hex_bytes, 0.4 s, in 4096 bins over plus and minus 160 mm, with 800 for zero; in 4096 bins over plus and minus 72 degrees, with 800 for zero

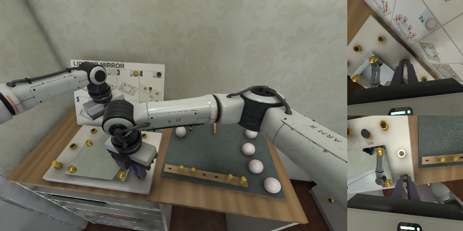R -111 471 210, 0 100 0, 92 0 -40, 13. L -243 470 401, 1 100 0, 69 0 73, 12. Base. Head -11 44. Camera 1349, 0 70 72, 100 0 0

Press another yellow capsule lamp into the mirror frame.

7FF800855800800800FFF800800879800800800FFF800800800800800
